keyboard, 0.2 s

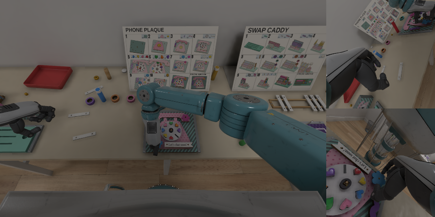R -30 581 205, 0 100 0, -1 0 -100, 24, tips 17 20 107, 17 73 107, 6 45 63. L -387 435 213, 0 100 0, -50 1 -87, 13, tips 17 -27 106, 18 -67 108, 6 -44 74. Base. Head 0 57. Camera 1388, 0 84 54, 100 0 0

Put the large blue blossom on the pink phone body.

R> f6 x15
